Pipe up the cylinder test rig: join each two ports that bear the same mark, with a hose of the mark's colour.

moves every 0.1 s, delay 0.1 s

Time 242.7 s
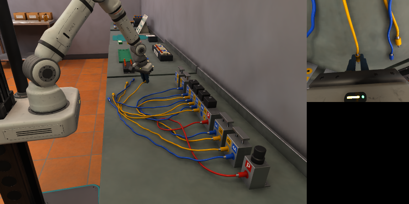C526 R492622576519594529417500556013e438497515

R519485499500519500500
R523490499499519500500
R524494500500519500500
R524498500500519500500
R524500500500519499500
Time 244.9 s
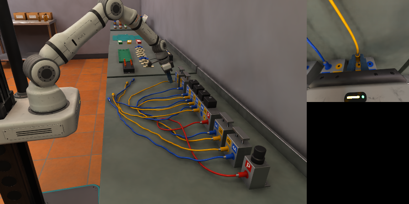C526 R530624578534594506484500599013e453516523

R506501502
R508501502
R509500502
R511499502
R512500502
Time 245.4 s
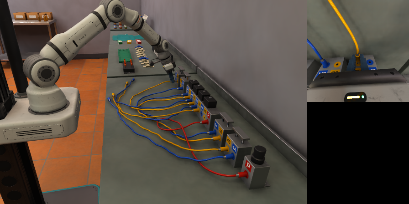C526 R533624579533594505484500599013e454519523

R512500503
R513500503
R516500503
R518500503
R516500503
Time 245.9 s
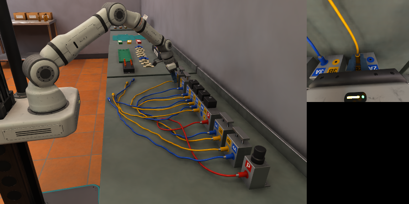C526 R536624579532595504484501599013e457523524

hold
hold
hold
R510500502
R504500501
R499500501
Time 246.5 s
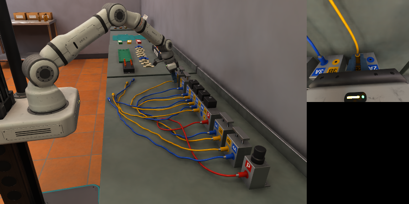C526 R536624579531595504484501599013e457523524

R496500500
R495499500
hold
R495499500
hold
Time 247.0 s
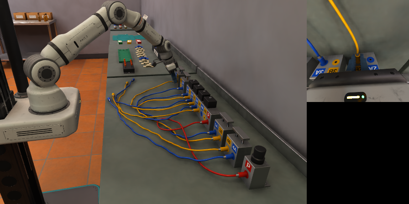C526 R536624579534594506484500599013e456521523

R499499500500500500500
hold
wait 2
R500499500
hold
hold
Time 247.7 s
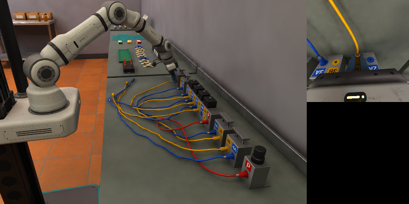C526 R536624579534594505484500599013e456521523

hold
R500499500500500500511
hold
hold
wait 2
R496496499
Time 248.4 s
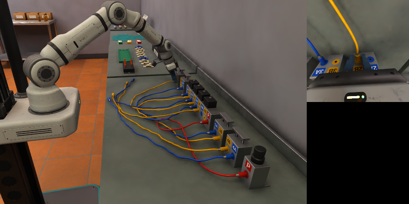C526 R536624579534594505484500599024e456521523

R490488499
R483480500500498500500
R478475502500494500500
R473478506500489501500
R468485510500485501500
